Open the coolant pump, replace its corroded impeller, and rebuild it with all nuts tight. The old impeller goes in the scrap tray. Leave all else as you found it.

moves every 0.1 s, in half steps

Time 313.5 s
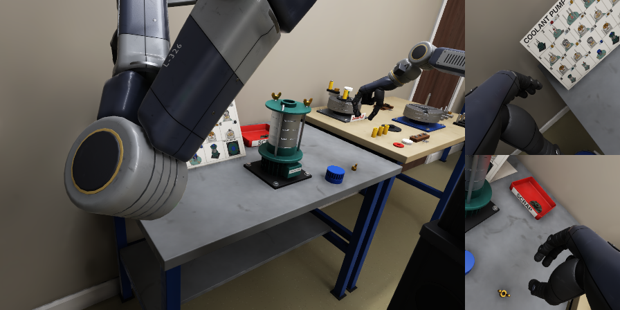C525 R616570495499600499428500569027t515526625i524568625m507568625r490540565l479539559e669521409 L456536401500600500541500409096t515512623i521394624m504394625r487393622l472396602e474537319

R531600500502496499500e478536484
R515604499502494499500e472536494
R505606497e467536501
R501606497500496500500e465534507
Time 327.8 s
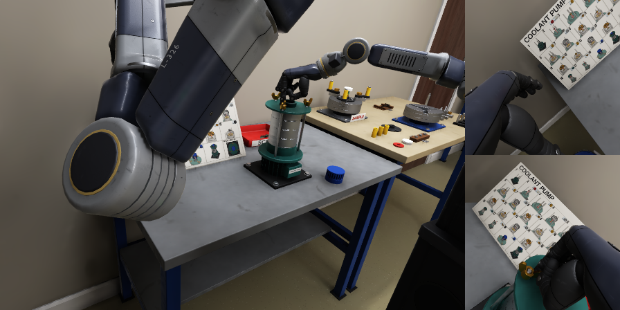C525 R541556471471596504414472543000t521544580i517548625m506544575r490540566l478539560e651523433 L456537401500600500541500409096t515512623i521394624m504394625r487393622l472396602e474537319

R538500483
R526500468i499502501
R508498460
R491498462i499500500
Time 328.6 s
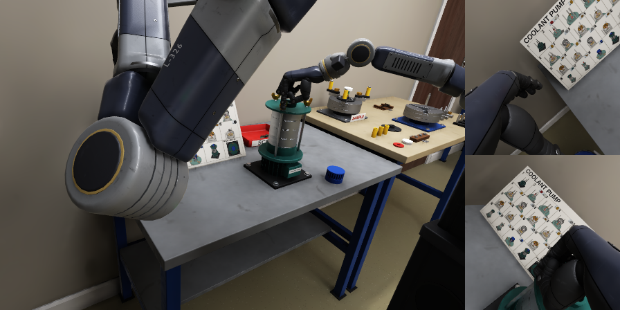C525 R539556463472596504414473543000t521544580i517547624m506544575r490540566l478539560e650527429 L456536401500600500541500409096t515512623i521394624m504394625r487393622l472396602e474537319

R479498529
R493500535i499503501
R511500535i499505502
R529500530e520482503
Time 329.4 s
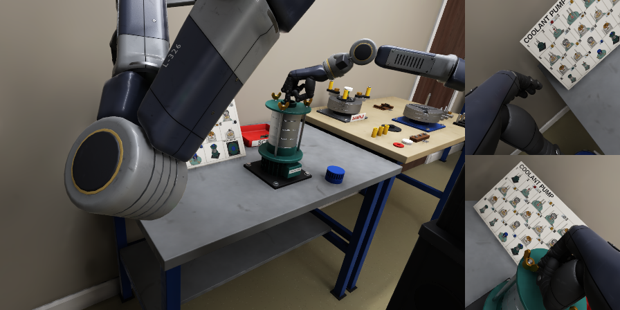C525 R544556469471596505414472543000t521544580i516552626m506544575r490540566l478539560e654523430 L456537401500600500541500409096t515512623i521394624m504394625r487393622l472396602e474537319

R509500461i500497499e509512478
R491498462i500497499e495514487
R475498468i501495498e480516501
R465500480i500497499e471516513
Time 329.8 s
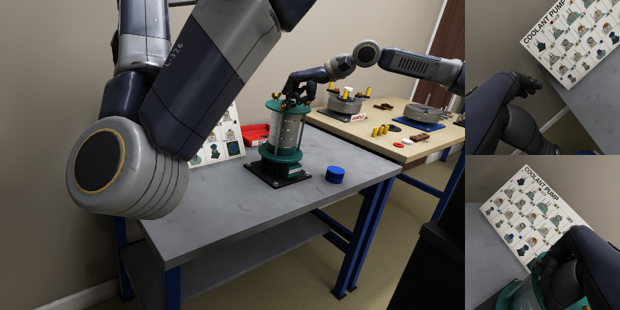C525 R543556463472596505414472543000t521544580i517548624m506544575r490540566l478539560e654526427 L457536401500600500541500409096t515512623i521394624m504394625r487393622l472396602e474537319

R461500498i500498500e466512522
R465500516e469502527
R479500529e480494526
R493498535i499502501e491488522
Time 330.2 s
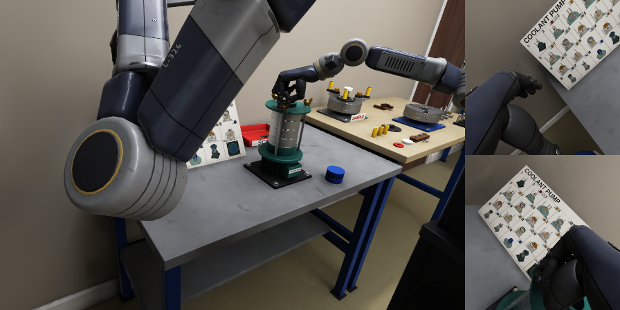C525 R536556466472596504414473543000t521544580i518544623m506544575r490540566l478539560e648527432 L456537401500600500541500409096t515512623i521394624m504394625r487393622l472396602e474537319

R511498535i499505502e506484512
R529500530i499503501e519484502
R540500517i499504501e528488488
R543500500e532492479
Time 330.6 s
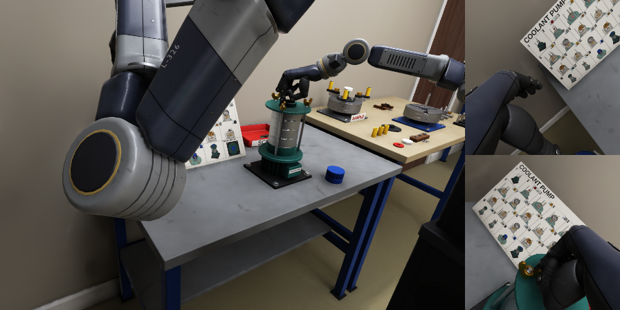C525 R541556471471596504414472543000t521544580i517549625m506544575r490540566l478539560e650524432 L456537401500600500541500409096t515512623i521394624m504394625r487393622l472396602e474537319

R536500482
R526500468i500501500
R509498461
R491498462
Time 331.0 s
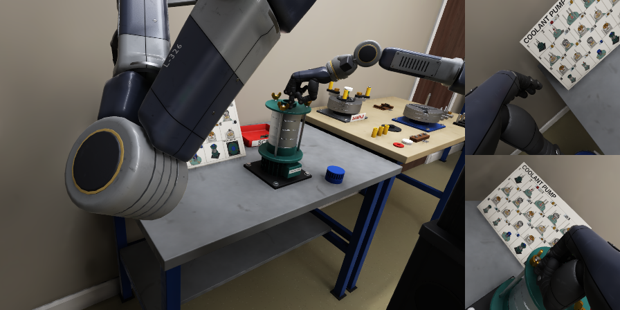C525 R545556465471596505414472543000t521544580i517548624m506544575r490540566l478539560e655525427 L456536401500600500541500409096t515512623i521394624m504394625r487393622l472396602e474537319

R475500470
R466500482
R462498500
R465498516i499504501
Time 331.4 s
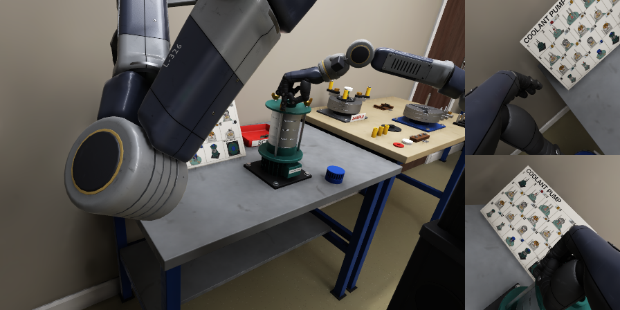C525 R538556463472596504414473543000t521544580i518545623m506544575r490540566l478539560e650528428 L456536401500600500541500409096t515512623i521394624m504394625r487393622l472396602e474537319

R479500529
R496500536
R515500533
R527500527i499506502
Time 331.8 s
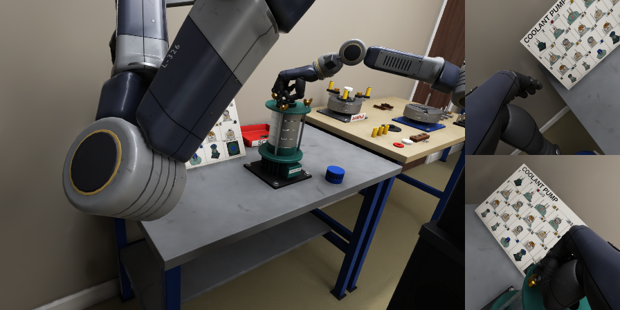C525 R537557470472596504414473543000t521544580i517547624m506544575r490540566l478539560e647526433 L456537401500600500541500409096t515512623i521394624m504394625r487393622l472396602e474537319

R531500516i499506502e522486495
R529500503i499505501
R527498495
R522498491
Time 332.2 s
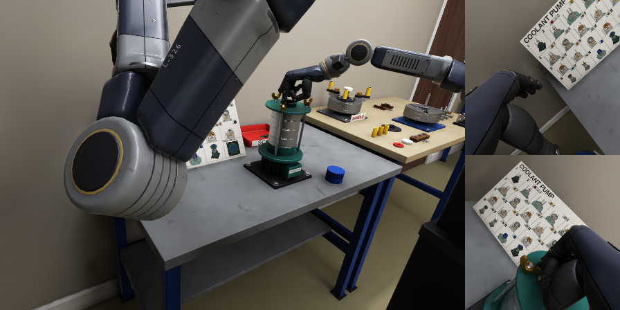C525 R542557471471596504414472543000t521544580i516553626m506544575r490540566l478539560e652524431 L456537401500600500541500409096t515512623i521394624m504394625r487393622l472396602e474537319

R518500486i500499500
R515500481
R510500479i500497499
R504498478i501494498
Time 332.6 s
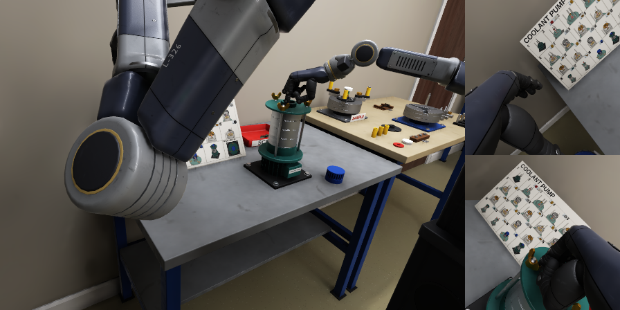C525 R544557468472596505414472543000t521544580i516555627m506544575r490540566l478539560e654525428 L456537401500600500541500409096t515512623i521394624m504394625r487393622l472396602e474537319

R502498481i501492498
Ri501491497
hold
hold
